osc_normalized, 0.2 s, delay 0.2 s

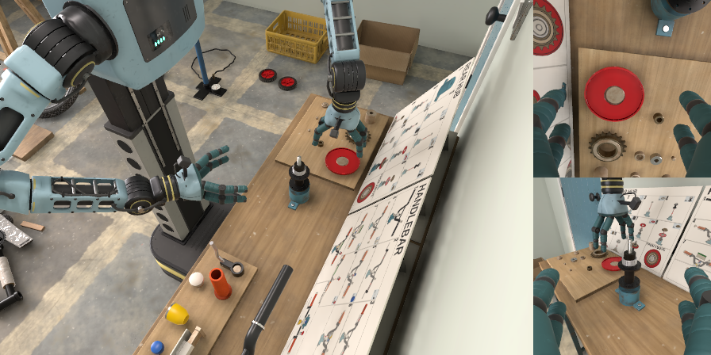R 320 -133 174, 63 76 -17, 77 -64 -1, 112, tips 19 -66 131, 19 66 131, -19 66 131, -19 -66 131. L 497 116 118, 0 0 -100, -99 -10 0, 106, tips 19 61 131, 19 -61 131, -19 -61 131, -19 61 131. Base. Camera 706 -572 905, -33 51 -80, 88 48 -7

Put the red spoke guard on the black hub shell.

[0.000, 0.000, 0.000, 0.000, 0.000, 0.000, -1.00, 0.000, 0.000, 0.000, 0.000, 0.000, 0.000, 0.000, 0.000, 0.000, 0.000, 0.000, 0.000, 0.005, 0.015, -0.070, 0.000, 0.000, 0.000, -0.89, 0.000, 0.000, 0.000, 0.000, 0.000, 0.000, 0.000, 0.000, 0.000, 0.000, 0.000, 0.000, 0.000, 0.000, 0.000]
